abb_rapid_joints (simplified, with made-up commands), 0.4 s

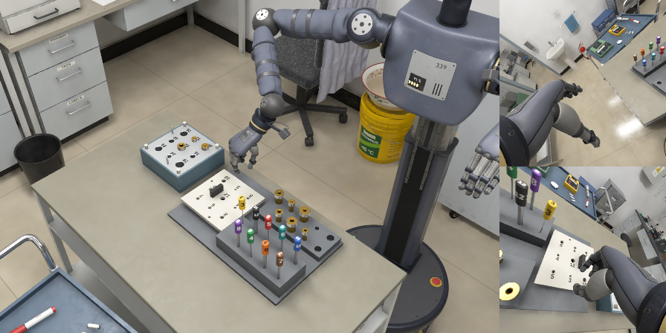R joints 37 78 -66 120 27 -61 83, 452 -390 982, -1 -1 -100, 92 -39 0, 16, tips 15 25 124, 15 68 125, 6 43 74, -10 40 66, -22 39 59. L joints 109 68 -75 121 88 -88 44, 458 255 1341, 0 0 -100, -98 19 0, 96, tips 15 12 123, 21 -106 124, 4 -106 125, -13 -107 122, -28 -104 102. Torso joints 851. Base. Camera 1413 362 2143, -58 -44 -69, -60 80 0
T_ROB_R: MoveAbsJ [37.1,78.2,-66.5,119.6,27.1,-61.2,82.9], v10, fine, tool0;
T_ROB_R: g_MoveTo 15.6;
T_ROB_R: Set_thumb [15.0,25.2,124.3];
T_ROB_R: Set_index [15.4,68.4,125.5];
T_ROB_R: Set_middle [5.8,43.2,73.9];
T_ROB_R: Set_ring [-9.9,39.9,65.9];
T_ROB_R: Set_little [-21.6,39.4,59.5];
T_ROB_L: MoveAbsJ [109.3,68.0,-74.5,121.4,88.5,-87.6,43.6], v10, fine, tool0;
T_ROB_L: g_MoveTo 96.0;
T_ROB_L: Set_thumb [15.1,12.0,123.1];
T_ROB_L: Set_index [21.1,-105.7,124.2];
T_ROB_L: Set_middle [4.0,-106.2,125.3];
T_ROB_L: Set_ring [-12.6,-106.9,121.5];
T_ROB_L: Set_little [-28.1,-104.4,102.2];
Set_torso [851.0];
Set_base [0.0,0.0,0.0];

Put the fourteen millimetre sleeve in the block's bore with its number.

T_ROB_R: MoveAbsJ [39.3,65.1,-66.5,121.0,24.3,-68.3,75.9], v300, fine, tool0;
T_ROB_R: g_MoveTo 15.8;
T_ROB_R: Set_thumb [14.7,25.1,124.3];
T_ROB_R: Set_index [15.2,68.1,125.4];
T_ROB_R: Set_middle [5.7,43.3,74.2];
T_ROB_R: Set_ring [-9.9,39.9,65.8];
T_ROB_R: Set_little [-21.1,39.4,59.2];
